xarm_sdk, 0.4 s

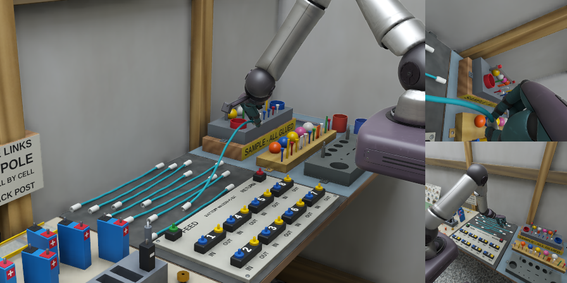R 560 -182 196, -8 -50 -86, 85 -49 21, 4, tips 15 34 124, 16 60 126, 7 45 63, -10 42 57, -22 42 52. Base. Camera -197 1218 714, 51 -79 -35, -83 -55 3
arm.set_servo_cartesian([559.8, -181.6, 195.9, 166.2, 27.4, 53.4])
arm.set_gripper_position(31)
arm.move_thumb(15.1, 33.9, 124.0)
arm.move_index(16.1, 59.5, 125.9)
arm.move_middle(6.8, 45.3, 63.1)
arm.move_ring(-10.0, 41.7, 57.0)
arm.move_little(-21.8, 41.7, 51.7)
base.move(0.0, 0.0, 0.0)

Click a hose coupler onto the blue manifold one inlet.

arm.set_servo_cartesian([512.3, -173.2, 302.7, 163.7, 14.6, 38.1])
arm.set_gripper_position(0)
arm.move_thumb(16.9, 47.9, 119.6)
arm.move_index(18.0, 44.4, 120.8)
arm.move_middle(6.7, 45.4, 62.9)
arm.move_ring(-10.1, 42.6, 56.1)
arm.move_little(-21.7, 41.5, 51.0)
base.move(0.1, 0.0, 0.0)
